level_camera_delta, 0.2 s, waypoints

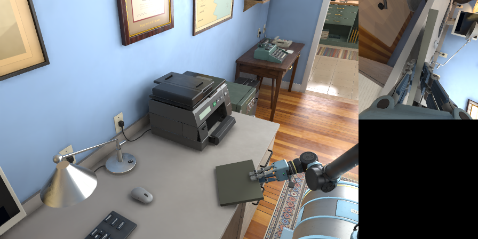R 352 903 917, -92 39 2, -39 -92 1, 19. Camera 961, 0 53 85, 100 1 0

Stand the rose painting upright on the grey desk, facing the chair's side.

R497487500500501500491
